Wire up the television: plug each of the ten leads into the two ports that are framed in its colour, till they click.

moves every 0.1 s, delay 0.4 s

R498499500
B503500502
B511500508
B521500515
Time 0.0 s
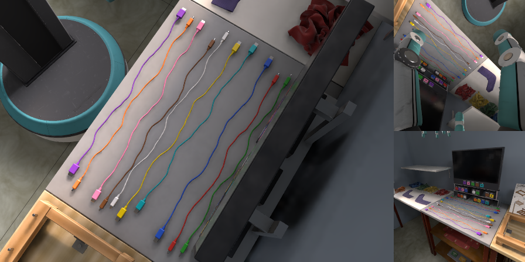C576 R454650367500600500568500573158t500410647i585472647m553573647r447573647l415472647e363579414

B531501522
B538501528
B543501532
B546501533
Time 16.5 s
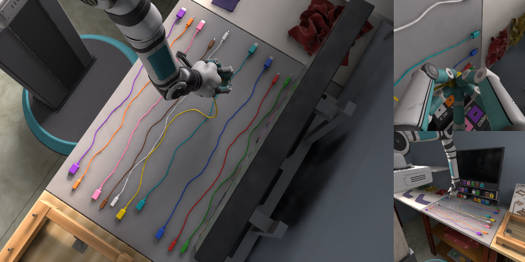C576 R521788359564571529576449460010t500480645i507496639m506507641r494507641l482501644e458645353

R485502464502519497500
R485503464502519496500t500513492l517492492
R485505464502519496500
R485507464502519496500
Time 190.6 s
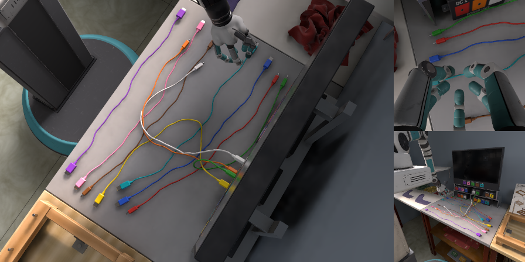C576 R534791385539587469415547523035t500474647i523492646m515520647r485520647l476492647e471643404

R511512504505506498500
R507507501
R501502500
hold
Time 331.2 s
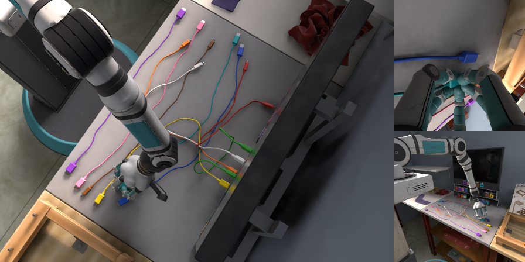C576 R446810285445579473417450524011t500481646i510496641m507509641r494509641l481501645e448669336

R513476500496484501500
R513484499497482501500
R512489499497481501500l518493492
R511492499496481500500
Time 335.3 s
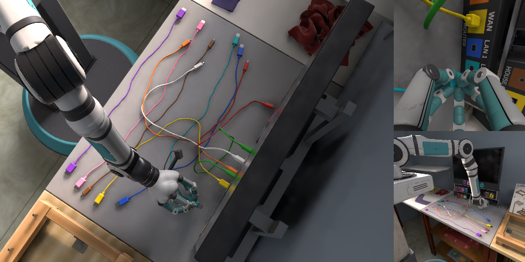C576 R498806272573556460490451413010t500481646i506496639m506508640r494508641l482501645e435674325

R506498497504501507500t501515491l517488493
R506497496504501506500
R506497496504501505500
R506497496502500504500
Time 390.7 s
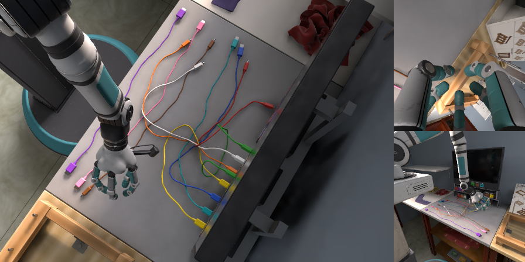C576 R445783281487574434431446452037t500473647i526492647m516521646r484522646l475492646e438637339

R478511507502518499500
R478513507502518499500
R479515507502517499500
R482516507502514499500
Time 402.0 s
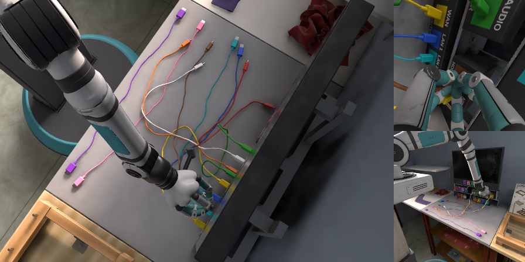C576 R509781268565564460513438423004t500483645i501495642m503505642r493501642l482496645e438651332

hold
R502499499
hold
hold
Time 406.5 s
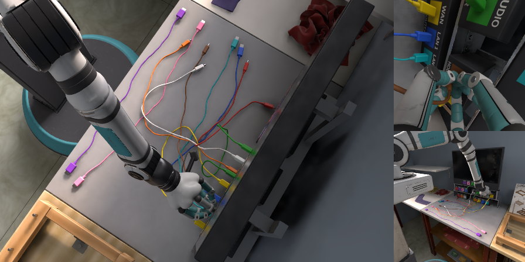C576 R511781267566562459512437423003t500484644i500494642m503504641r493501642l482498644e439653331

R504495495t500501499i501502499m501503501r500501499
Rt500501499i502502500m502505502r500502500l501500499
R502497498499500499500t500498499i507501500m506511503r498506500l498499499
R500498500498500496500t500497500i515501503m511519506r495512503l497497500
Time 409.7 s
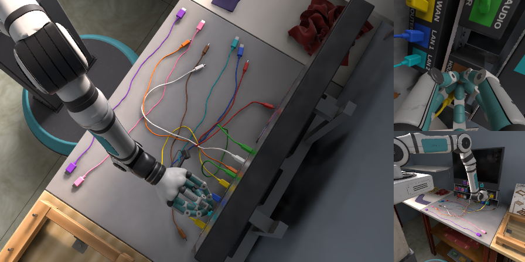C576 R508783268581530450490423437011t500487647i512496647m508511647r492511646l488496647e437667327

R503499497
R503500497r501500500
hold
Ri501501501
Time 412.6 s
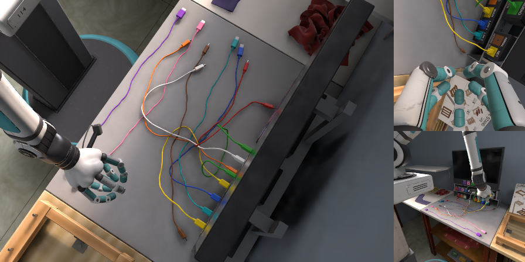C576 R446761281553579468523450416032t500476646i523492646m514519646r486520647l477492647e403617335

hold
hold
hold
R500499501
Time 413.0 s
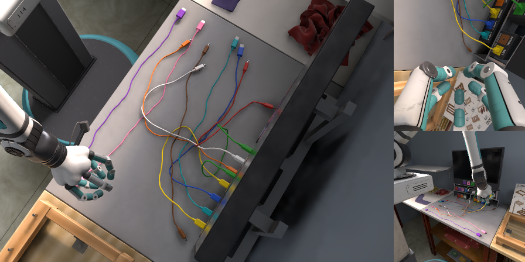C576 R442760282551581469525452416032t500476646i523492646m514519646r486520647l477492647e401614336

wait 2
R501499500500501500500t500499500m500501500
R510503495500503500500t500497500i502499500m501502500r499502500l498499500
R520508489499506500500
R529512484499508500500
R535514481499510500500l499500500
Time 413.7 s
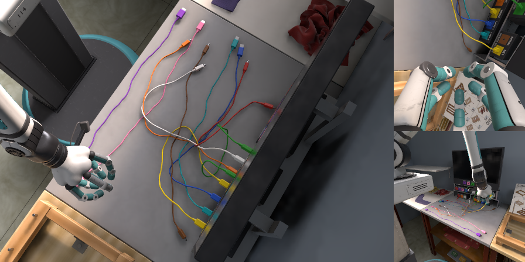C576 R442760281550581469524453415033t500476646i523492646m514519646r486520647l477492647e401614337

R539514478499511499500
R541512477499512499500
R543507476498513498500
R543504476496513497500
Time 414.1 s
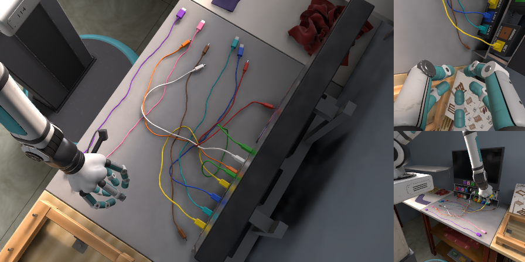C576 R454765274547580463514452414037t500473647i525492646m515521646r485521647l475492647e410620334

R540505478495512497500
R533511482495511496500
R519527489497507497500
R506542496
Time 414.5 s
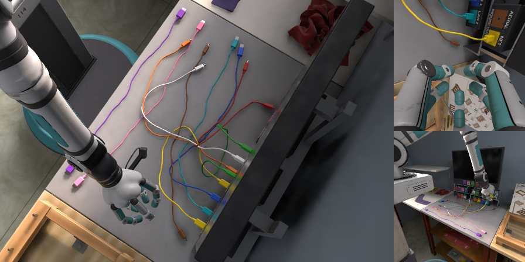C576 R473769264541578453497449414037t500473646i525492646m515521646r485522647l475492647e423629333

R500545499500501500500
R500540500501501501500
R503528498503500503500
R506517497504500503500
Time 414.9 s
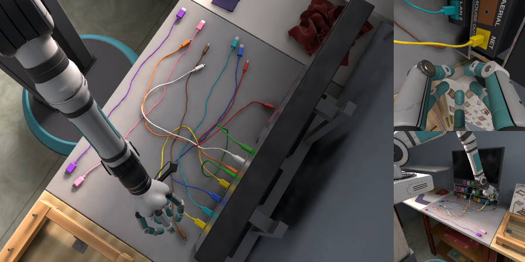C576 R483781258538575445486446417037t500473646i525491646m515521646r485522647l475492647e432643331

R504507497503500502500
hold
R499499500
hold
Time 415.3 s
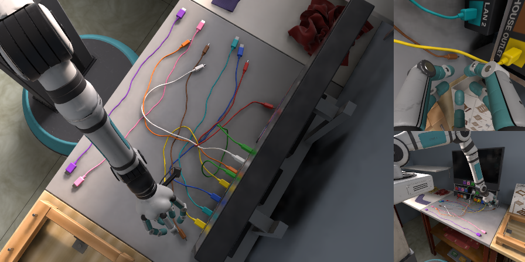C576 R484794257535578448487449415037t500473646i525492646m515521646r485522647l475492647e435655328

hold
hold
Ri501500501
R499499499
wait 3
R502509499499501499500
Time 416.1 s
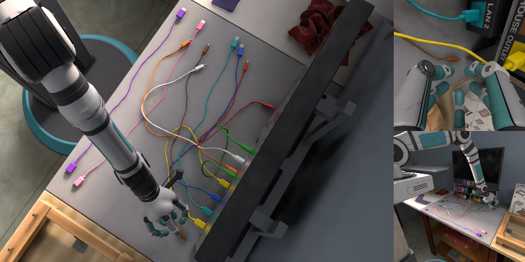C576 R484795257535579449488450414037t500473646i525492647m515521646r485522647l475492647e435655328

R504519497497501498500
R505524496497500498500
R506521495497500498500i499500499
R505517495
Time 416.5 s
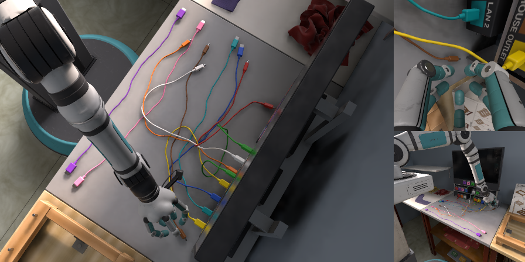C576 R485796256535578449487450415037t500473646i526492647m515521646r485522647l475492647e435657327

R504514496498501499500
R504510495
R503508496t500501500i499500500m499499500r501498500l502501500
R501505498t500505500i496501500m497496500r503495500l505502500
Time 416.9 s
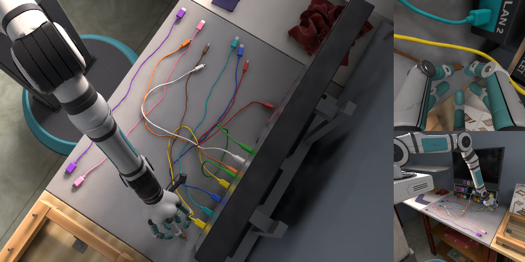C576 R487806254537576446485447416037t500473646i525492646m515521646r485522647l475492647e437668326

R500503499t500508500i492502500m495494500r505493500l509503500
R499502500t500510500i490503500m494492500r506491500l510503500
R499501501t500510500i490503500m494491500r503495499l506502499
R499501501t500505500i495502500m497496500r504495499l506502499
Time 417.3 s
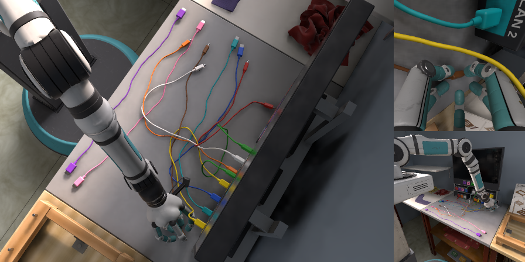C576 R489810252537575445484446417034t500475647i524492646m514520646r486520647l476492647e437673326

Rt500501499i499501499m499499499r501498499l503500499
R499500500t500506497i493503496m496494496r506492496l511502495
Rt500511494i486504492m492488492r509488492l517504491
Rt500514493i483505490m490486490r511486490l520505488
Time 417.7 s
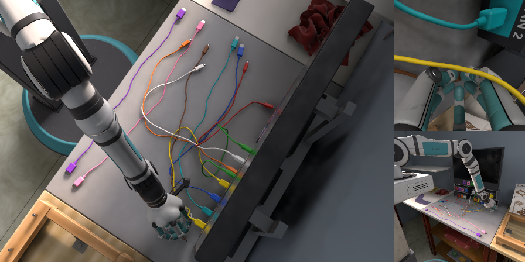C576 R489811252537575445484446417014t500485647i514495647m508512647r491512646l484496647e437675326

Ri487505491r509488491l519503489
Rt500509495i491504494m494492494r507492494l513500493
hold
Rt500510494i490504493m493491493r507491493l515501492
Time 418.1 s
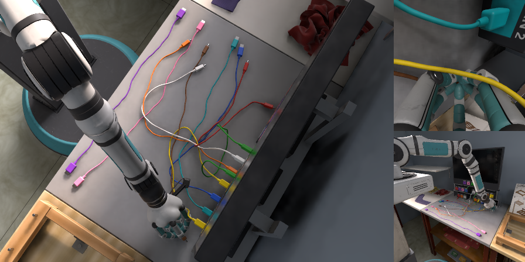C576 R489811252537575444484446417004t500488646i508496644m505507644r494507644l489500645e437675326

Rt500509495i490504494l514501492
Rl515502491
Ri489504493
Rt500498501i504499502m502503502r498503502l500498500
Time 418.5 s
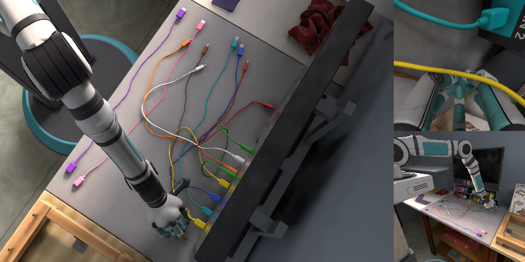C576 R489811252537575444484446417004t500488645i508497644m506508644r495507644l489499646e437675326

Rt500503498i497502498m497497498r502497498l507500496
Rt500506497i494503497m495494496r503494497l510501495
Rt500501498i499501498m498498497r500498498l505499497
R500499500t500491500i510497501m505507500r493508501l493495500
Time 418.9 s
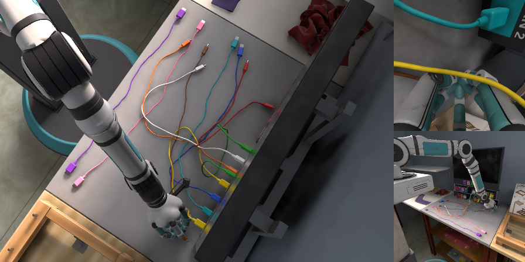C576 R489811252537575444484446417006t500488646i509497644m507509645r495508644l488499646e437675326

R500498500t500484501i518495502m509514501r488514502l485493501
Rt500485501i517495502m509513502r489514502l484493501
R499497501t500489502i511497502
Rt500491502l493497501
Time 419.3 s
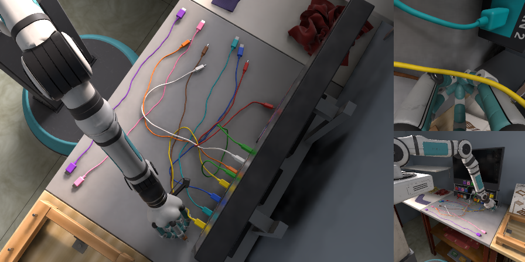C576 R489811252537575444484446417011t500485645i511496644m508511645r494510644l487497645e437675326

Rt500492502l495498502
R499500501l495498502
Rt500493502
R499500502
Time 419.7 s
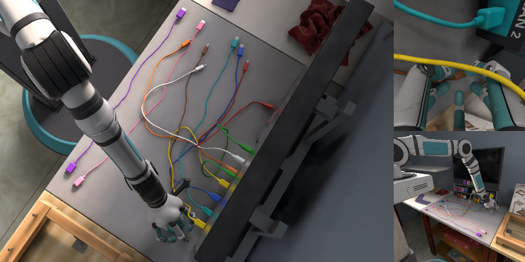C576 R489810252537574444484446417040t500474645i527491646m517523647r483523646l474492645e437674326

R499500502t500496501i498501499m499498499r501498499l499499500
R499500501t500504499i491503496m494492496r505493496l508502497
R499500501t500510496i485505493m490487493r509487493l515505493
Rt500511495i484505492m490487492r510487492l517506492
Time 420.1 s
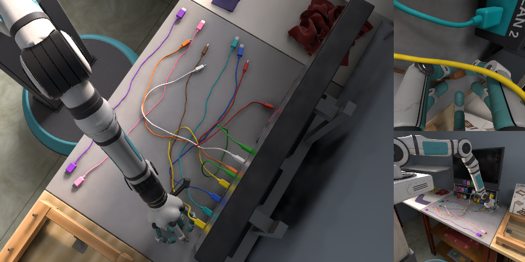C576 R489810252537574444484446417042t500471646i527491647m517523647r483524646l472491646e437673326

Rt500496502i508497503m505507503r496506503l494498503
Rr492511506l488496506
Rm508511506
hold
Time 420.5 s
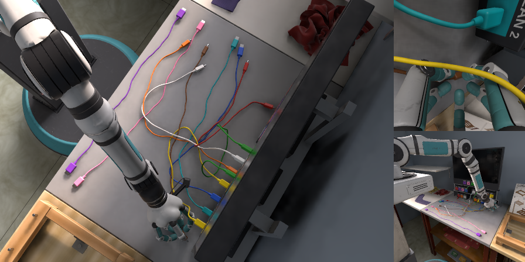C576 R489810252537575445484446417018t500479642i514496641m509512640r491513640l485495641e437674326

Rt500498501
hold
Rt500498501
Ri501500501
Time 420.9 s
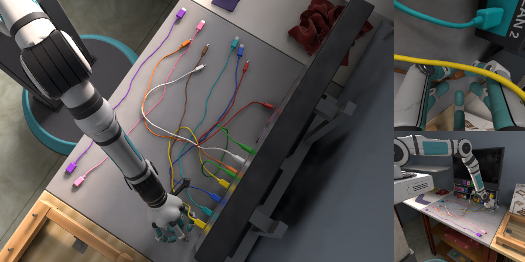C576 R489810252537575444484446417041t500472646i527491646m517523646r483523646l474491646e437673326

R502498497500499500500
R504497493499498500500
R505497492499497500500t500498501
R504497494500496499500t500501500i498501500m499499500l501500500
R503498496t500505500i495502500m497496500r502497500l505501500
R501500499i494502500
R500501500t500505500i494502500m497496500r502497501l505502500
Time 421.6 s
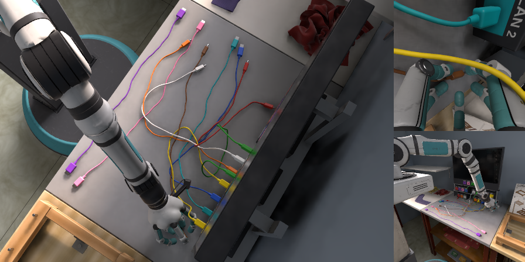C576 R490809250538574445486445417042t500471647i528491647m517523647r483523646l473491647e437675326

R500501501t500505500i494502499m497496500r503497500l505502500
R499502501t500505500i494502500m497496500r503496500l505502500
R499502501t500505500i495502500m497496500r503495500l501500500
Rt500506500i495502500m497496500r503496500
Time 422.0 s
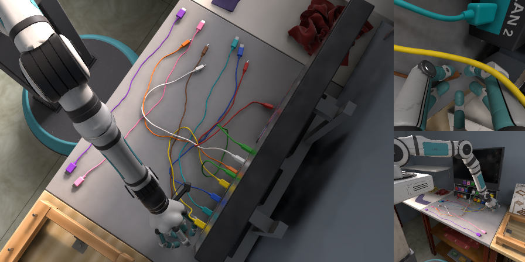C576 R492809248540574446488446417035t500475647i523493647m514520647r484521646l477492647e436676326

R499501500t500506500i494502500m497495500r503496500
Rt500507499i494502500m497495500r503495500
Rt500507499i495501500m497495500r503495500
Rt500507499m497496500r503495500
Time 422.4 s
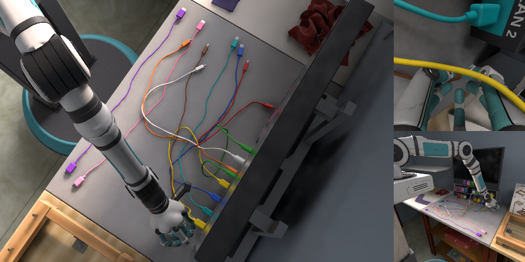C576 R492810249540574446488446417024t500480647i517495647m511516647r488517647l479495647e436676326

R500499501t500504498i498501499m499498499r503497499l502498499
Rt500507496i492503496m495494496r505494496l510500497
Rt500511494i486505492m492489492r508490493l516501494
Rt500514493i483506490m490486490r509488491l520502491
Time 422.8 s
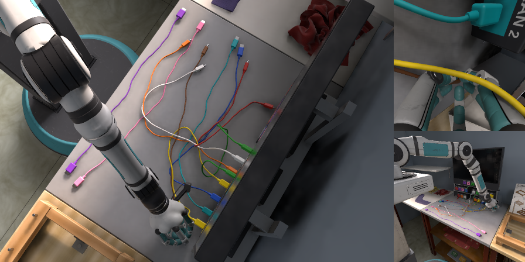C576 R492811248540574446488446417013t500485648i511496647m508511647r491512647l478496647e436677326

Rt500513493
hold
hold
R498499500
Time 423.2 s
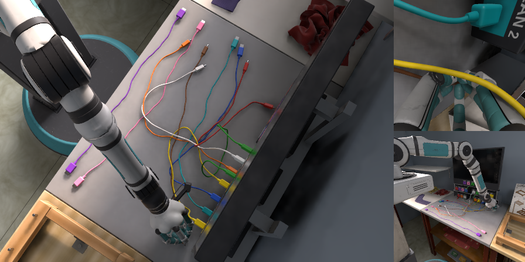C576 R492811249540574446488446417006t500487647i507497646m505508646r494508645l479498647e436677326

R494495499
R489491497
R484489493
R480490491
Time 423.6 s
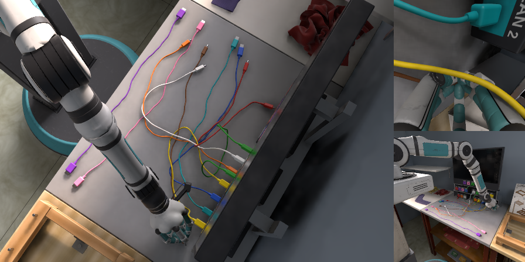C576 R492810249540574446488446417004t500488647i507497646m505507646r495507644l481500646e436677326

R479492490
R480493490
R482494491
R484495493
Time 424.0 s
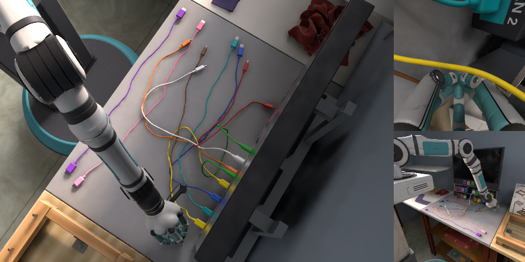C576 R486807246540574446488446417004t500488647i507497646m505507646r494506644l481500646e433672323

R491497497
hold
R499499501
hold
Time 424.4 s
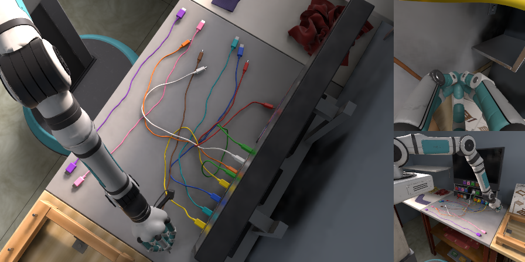C576 R478805242540574446488446417004t500488647i507497646m505507646r494506644l481500646e428670321

hold
hold
hold
hold
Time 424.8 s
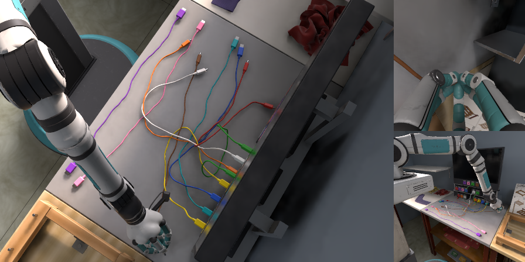C576 R477805241540574446488446417004t500488647i507497646m505507646r494506644l481500646e427670320

hold
R500502500
R500506499
R499509498
R499509498
R499508498
R500507498l515501492
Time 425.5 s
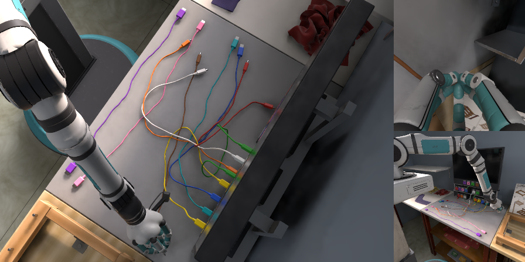C576 R477806241540574446488446417004t500488647i507497646m505507646r494506644l481500646e427672320

R500504499t500506495i494503494m496494495r504497496l510499495
Rt500495498i508499499m504505499r496507501l500497499
Rt500487500i517496501m509513501r490514503l494492501
Rt500487500i517496501m509513501r490514503l493494501
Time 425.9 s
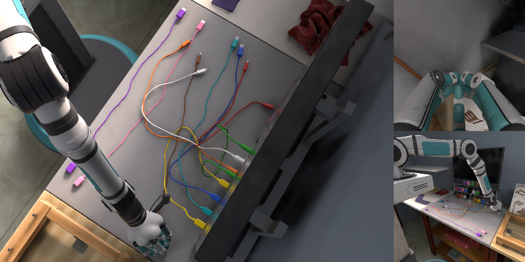C576 R477810240540574446488446417004t500488647i507497646m505507646r494506644l481500646e427676320

Rt500489500l494493501
Rt500491501r497505501l495494501
R499500502t500492501
Rt500493502l496495501
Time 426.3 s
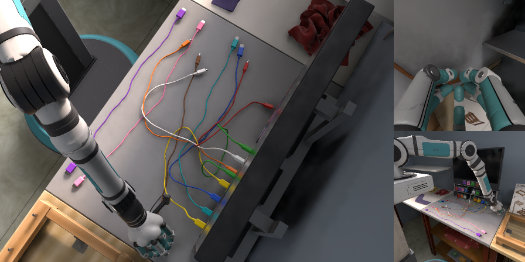C576 R477811240540574446488446417027t500478646i519494646m512517646r487517646l477495646e427677320

Rt500499500i496501498m497496498r503496498l503500499
Rt500505499i490503496m494491496r506491496l509503497
R499501502t500509497i485505493m491488493r509487493l514505494
R499499501i489504495
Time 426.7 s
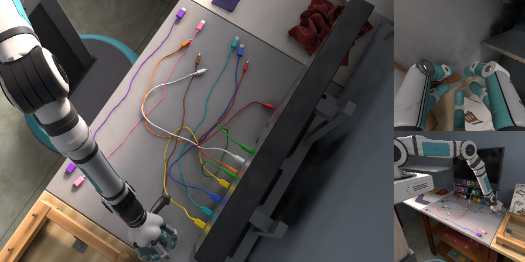C576 R477810239540574446488445417037t500473645i525492646m515521646r484521647l475492646e427676320

R500497501t500503499i497501499m498497499r502497498l504501498
R500496501t500497502i507498504m504506504r496506504l496495503
R500496501
Rm504505503
